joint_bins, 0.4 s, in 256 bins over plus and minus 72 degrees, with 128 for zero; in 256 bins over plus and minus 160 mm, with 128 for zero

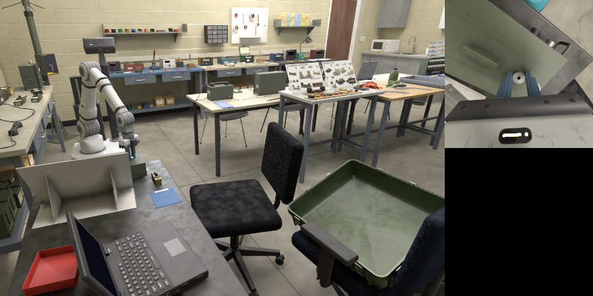R joints -29 19 115 0 47 -12, 458 221 789, -1 0 -100, -66 75 0, 25. Torso joints 305. Base. Camera 1983 175 1448, -86 34 -39, 37 93 -1

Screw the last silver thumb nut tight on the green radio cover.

128 124 125 128 134 128 1 128 128 128 128
